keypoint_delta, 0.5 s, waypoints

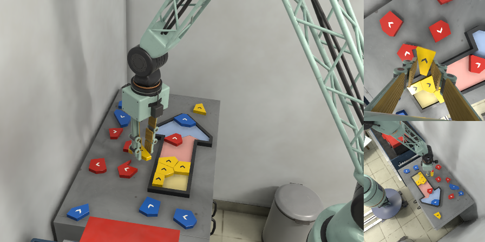R -66 803 903, -3 100 2, 69 1 72, 38. Base. Camera 886, 5 60 80, 100 -8 0

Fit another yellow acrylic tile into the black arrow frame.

R617500427497500530515500462 B500500500
